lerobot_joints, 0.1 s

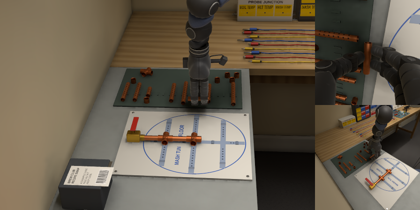R joints 116 23 -120 108 -73 9 50, 748 -121 53, 10 -17 -98, -50 84 -19, 9, tips 0 -16 176, 15 15 178, -15 15 177. Torso joints 550. Base. Camera -18 1129 913, 51 -68 -52, -82 -58 -5
{"j1.pos": 116.1, "j2.pos": 23.0, "j3.pos": -120.4, "j4.pos": 108.2, "j5.pos": -73.2, "j6.pos": 9.5, "j7.pos": 50.0, "grip.pos": 6, "thumb_x.pos": 0.0, "thumb_y.pos": -16.1, "thumb_z.pos": 175.9, "index_x.pos": 15.2, "index_y.pos": 14.9, "index_z.pos": 177.9, "middle_x.pos": -15.2, "middle_y.pos": 15.1, "middle_z.pos": 177.4, "t1.pos": 549.6, "forward.pos": 0.0, "left.pos": 0.0, "turn_left.pos": 0.0}

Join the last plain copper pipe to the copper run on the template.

{"j1.pos": 116.5, "j2.pos": 22.2, "j3.pos": -117.8, "j4.pos": 111.4, "j5.pos": -72.7, "j6.pos": 12.2, "j7.pos": 54.9, "grip.pos": 0, "thumb_x.pos": 0.0, "thumb_y.pos": -0.1, "thumb_z.pos": 169.0, "index_x.pos": 15.2, "index_y.pos": 2.0, "index_z.pos": 172.9, "middle_x.pos": -15.2, "middle_y.pos": 2.4, "middle_z.pos": 172.6, "t1.pos": 549.9, "forward.pos": 0.0, "left.pos": 0.0, "turn_left.pos": 0.0}
